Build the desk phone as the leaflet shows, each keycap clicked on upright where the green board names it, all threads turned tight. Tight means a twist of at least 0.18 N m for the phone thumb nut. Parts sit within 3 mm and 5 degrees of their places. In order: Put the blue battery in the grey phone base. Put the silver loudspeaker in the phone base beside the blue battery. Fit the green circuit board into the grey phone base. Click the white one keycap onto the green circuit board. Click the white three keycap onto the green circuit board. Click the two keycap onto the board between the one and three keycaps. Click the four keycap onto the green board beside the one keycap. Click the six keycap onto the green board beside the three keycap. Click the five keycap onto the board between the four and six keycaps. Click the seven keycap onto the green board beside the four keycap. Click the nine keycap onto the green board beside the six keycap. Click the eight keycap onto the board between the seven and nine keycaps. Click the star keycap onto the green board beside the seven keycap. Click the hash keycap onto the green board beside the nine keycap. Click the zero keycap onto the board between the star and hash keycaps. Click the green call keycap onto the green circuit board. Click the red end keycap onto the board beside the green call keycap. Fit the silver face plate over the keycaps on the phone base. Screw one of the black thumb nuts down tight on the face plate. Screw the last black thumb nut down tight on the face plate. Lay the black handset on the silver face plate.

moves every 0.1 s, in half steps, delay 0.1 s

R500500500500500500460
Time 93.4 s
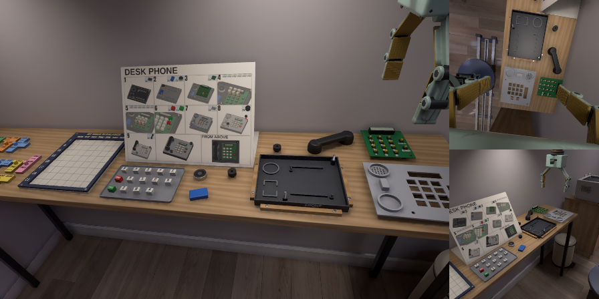C537 R585571365500600500519500598176e595397289

R491502499500504500460
R475506499500508500460
R449514500500516500460
R423522502500524500460
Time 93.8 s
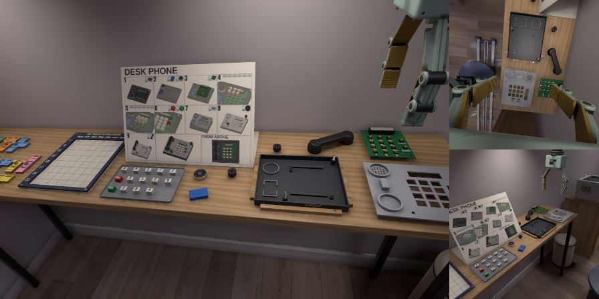C537 R581572365500600500523500597140e594397289

R404526502500530500460
R395526502500532500460
R392526502501532503460
R391530501501532503500
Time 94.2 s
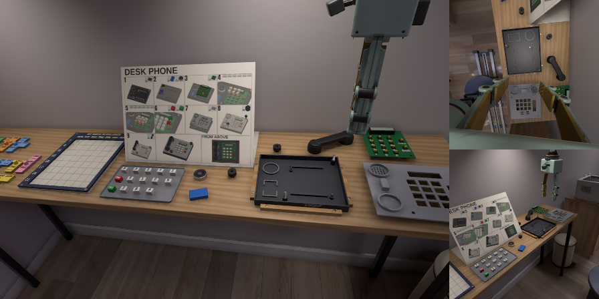C537 R561577365502600499544500590082e583401293

R391528501501532503500
R391528501502534504500
R393528501502534504500
R393528501501534505500
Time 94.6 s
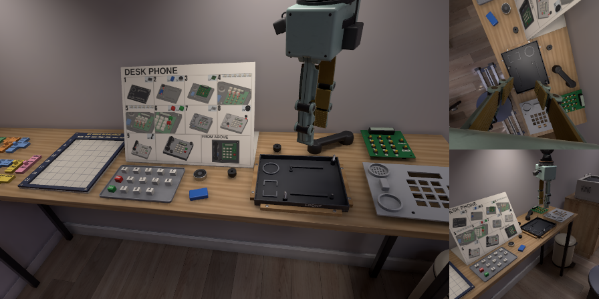C537 R538583366502600500565499576064e569407297

R391528501501532505500
R391528501501532505500
R391528501500534504500
R392528502501534503500
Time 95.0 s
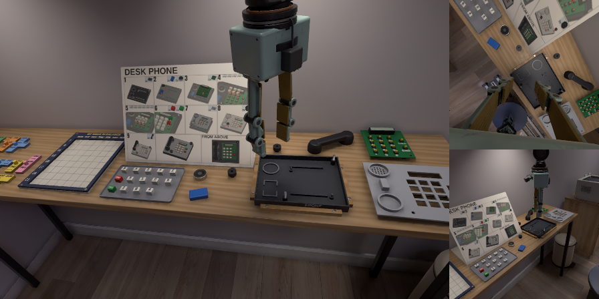C537 R515589366502600500581499559064e554414299

R392528502502532504500
R391528501501532505500
R391530501501534505500
R391530501502534504500
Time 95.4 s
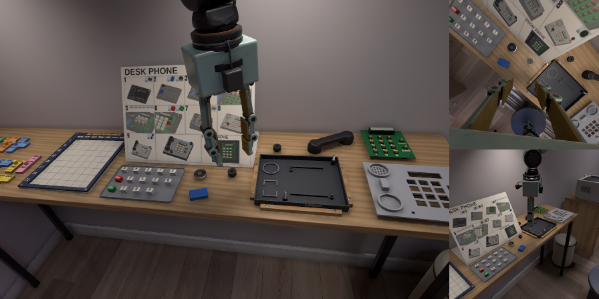C537 R493595366502600499593499537064e540423301

R398540501502532504500
R411558502501528505500
R436578502501520505500
R465590501
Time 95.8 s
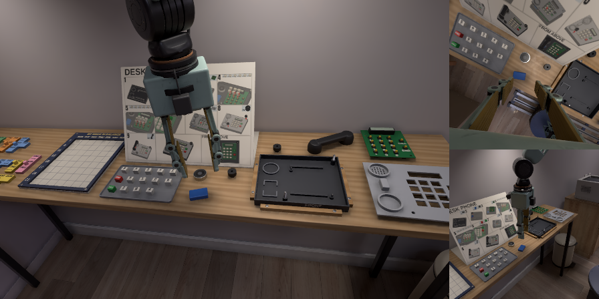C537 R473605366502600499599498515064e526434303

R487578502501502505500
R499552502
R502524501502500504500
hold
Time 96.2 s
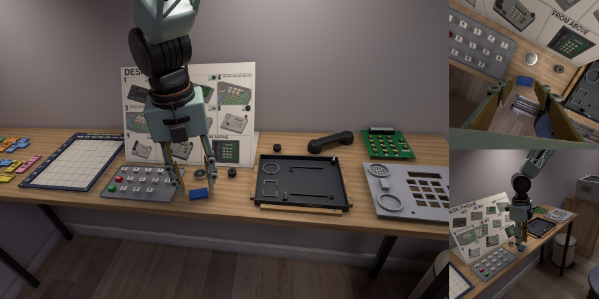C537 R470619366501600499599499513064e519445308

R502502501
hold
hold
hold
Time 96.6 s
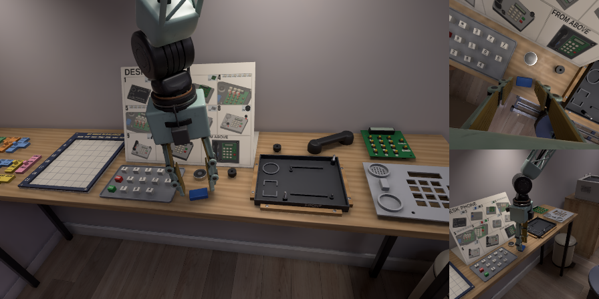C537 R470620366500600500599500513064e519445308

R501512503
R501522503
R501526503
R500518500
hold
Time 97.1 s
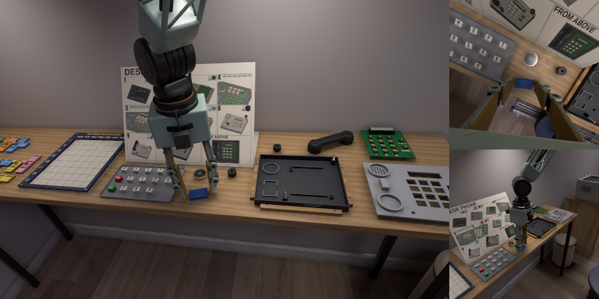C537 R470623367500600500599500513064e519448309

hold
hold
R500500500500500500479
hold
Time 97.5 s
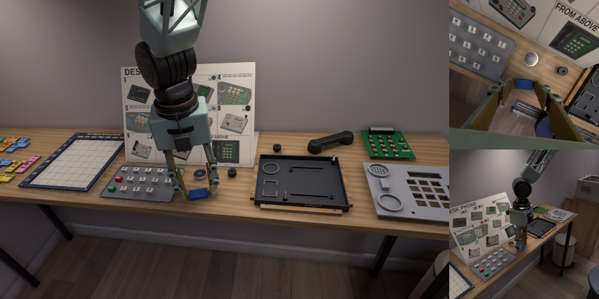C537 R470624366500600500599500513064e518448310

hold
hold
hold
hold
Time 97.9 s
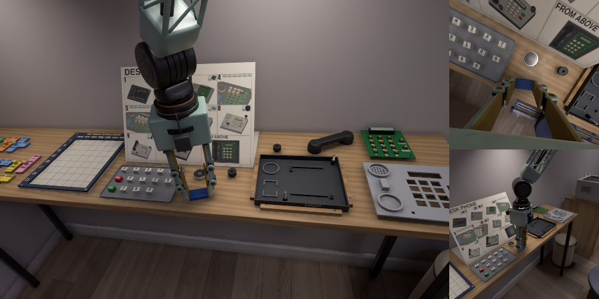C537 R470625366500600500599500513049e518448310

R500500500500502500493
R500500500500502500504
R500500500500500500500
hold
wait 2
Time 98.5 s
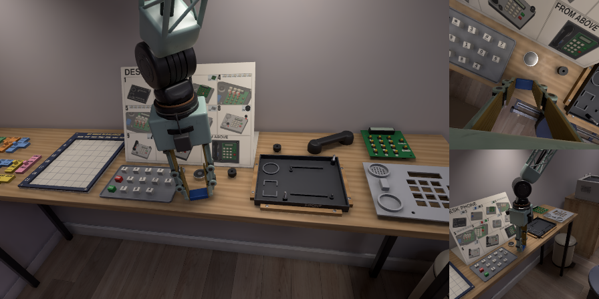C537 R470625366500600500599500512049e518448310

hold
R500484500
R502464501
R504434500500496500500
R512420500498490499500
R528430500498478499500
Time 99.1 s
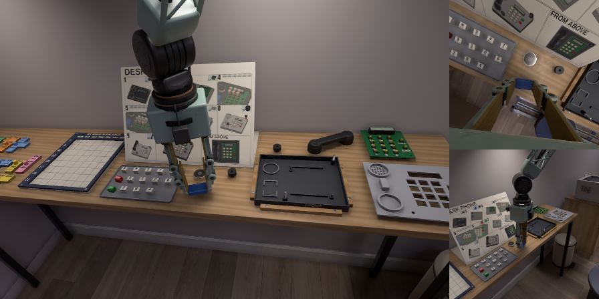C537 R470618367500600501599500513049e521443307

R544462500498468499500
R551488500498464499500
R552496498498462499500
R552500498499462497500
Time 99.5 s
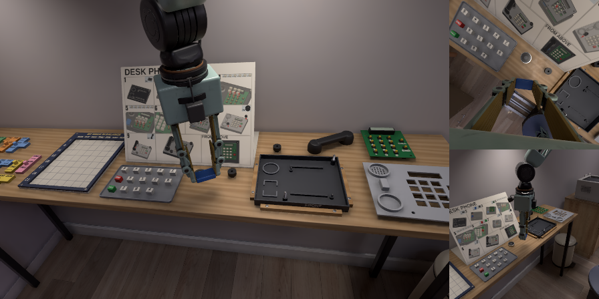C537 R478608367499600500594501533049e528435305

R551502500499462497500
R549498499499462497500
R552498498499462497500
R552500498501462498500
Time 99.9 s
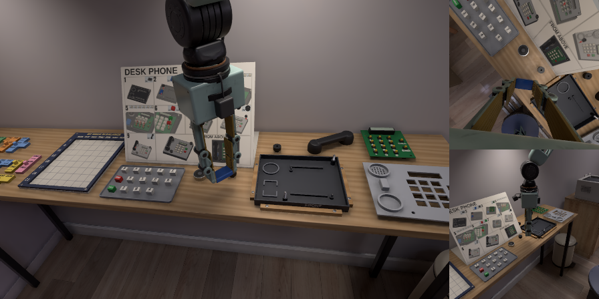C537 R489608366500600500581500559049e533432306

R551500500501462498500
R551500500499462497500
R551498500498462499500
R551500500498462499500
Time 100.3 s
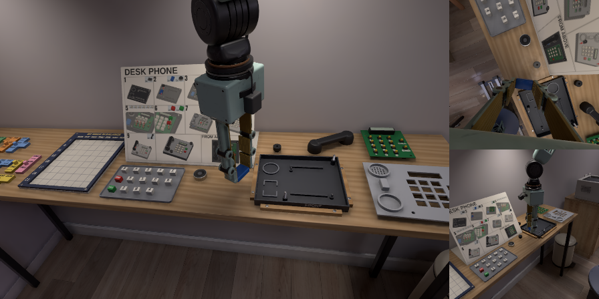C537 R500608366500600501561500579049e539428307

R552500498499462497500
R551504500501462498500
R549510499501464498500
R544532500501468498500
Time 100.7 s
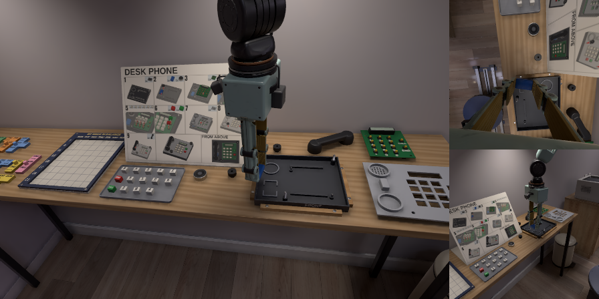C537 R510608366499600500537500593049e545426308

R533554498499474497500
R519560499499486497500
R507546500
R501522498
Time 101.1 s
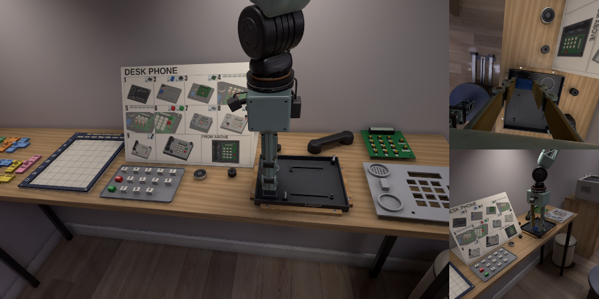C537 R518617366500600500519500598049e547431314

R500506500
hold
hold
hold
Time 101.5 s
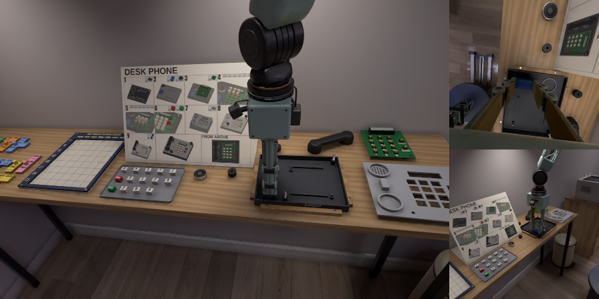C537 R518620366500600500519500598049e546433315

hold
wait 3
R499504502
R499506502499500502500
R500508500
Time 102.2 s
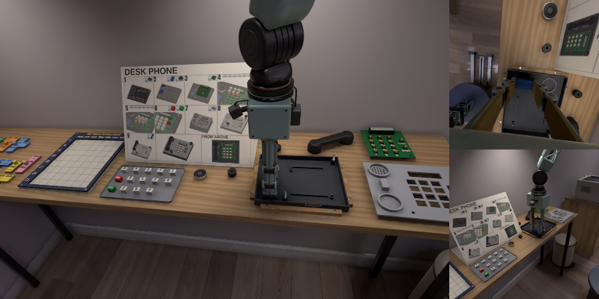C537 R518621366500600500519500598049e546433315

R500506500
R500508500502500501500
R500510500
hold
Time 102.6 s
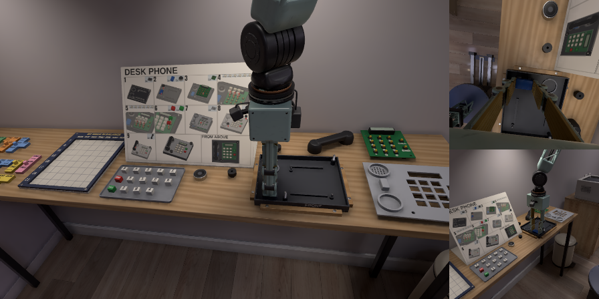C537 R518622366499600500519500598049e546434316

hold
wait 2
R500502500500500500510
R500502500500500500507
hold
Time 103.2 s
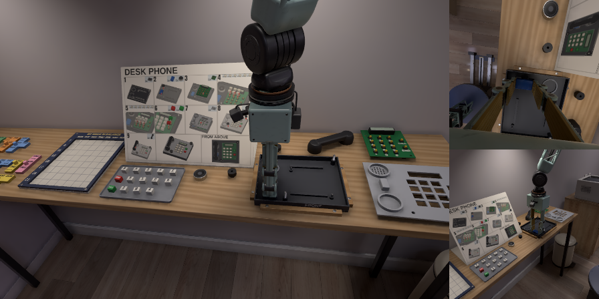C537 R518623366499600500519500598049e546434316

hold
hold
hold
R500492500
R500478500
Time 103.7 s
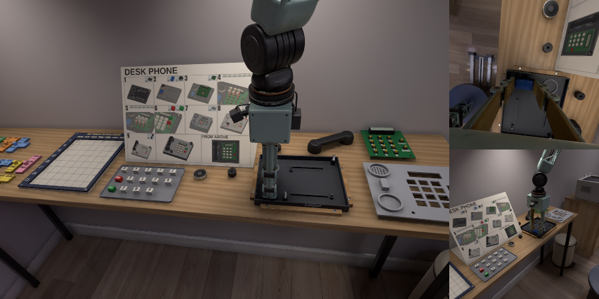C537 R518623366499600500519500598056e546434316

R495454501
R483430506500502500500
R459432515500504500497
R430460529498508499500
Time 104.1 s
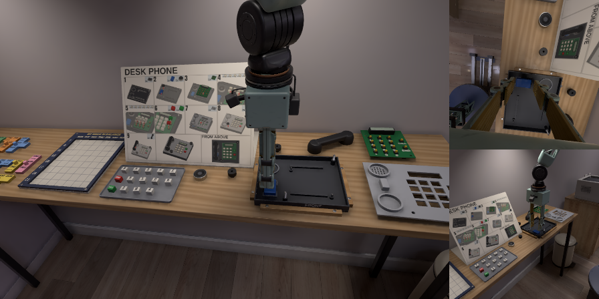C537 R515612367499600501520499598056e547429312

R409490537497510498500
R398502540498510499500
R398502540500510500500
R398504540502510501500
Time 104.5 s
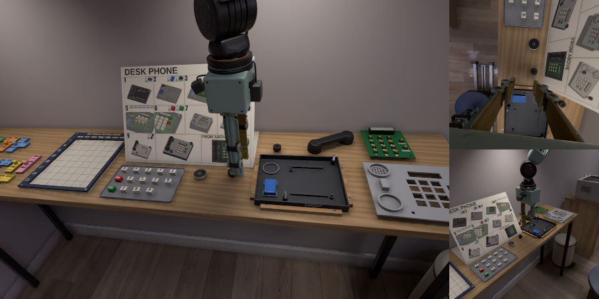C537 R497608374501600499526501596053e539432311

R400504541502510501500
R398504540502510504500
R413524535502508504500
R440554523502506504500
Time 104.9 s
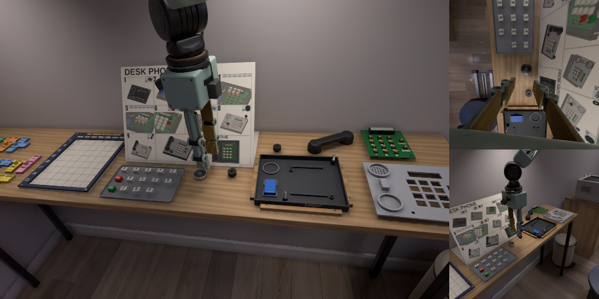C537 R476609383501600499534501594053e528443313

R467562513
R487548506
R497524501
R500510500
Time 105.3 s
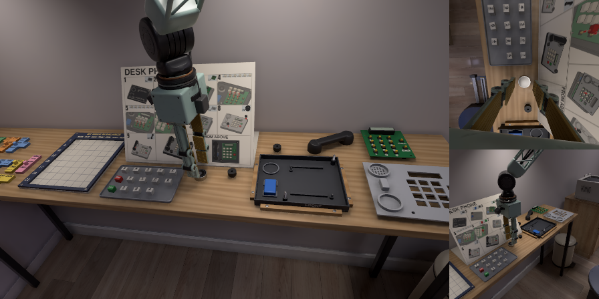C537 R470619385501600499535501594053e522455317

R500504500
hold
hold
R500510500
